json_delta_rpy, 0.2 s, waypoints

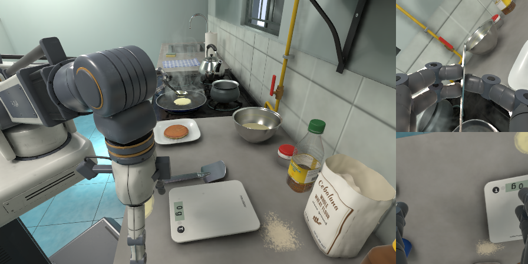R 68 -610 1084, 1 0 -100, 77 64 1, 126, tips 0 -75 146, 12 74 147, -12 74 147. L 574 -130 1091, 31 -95 -6, -60 -15 -79, 0, tips 0 8 129, 12 -6 130, -12 -6 130. Camera -55 -824 1401, 66 54 -52, 63 -78 -2

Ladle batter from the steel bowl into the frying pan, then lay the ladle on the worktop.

{"right": {"position": {"x": 0.2, "y": -0.1, "z": -0.1}}, "left": {"position": {"x": -25.6, "y": -37.9, "z": -13.0}, "rotation": {"roll": 3.9, "pitch": -4.0, "yaw": -3.4}, "thumb": {"thumb_x": 0.0, "thumb_y": -16.9, "thumb_z": -13.9}, "index": {"index_x": 0.0, "index_y": 13.5, "index_z": -8.5}, "middle": {"middle_x": 0.0, "middle_y": 13.0, "middle_z": -8.3}}}
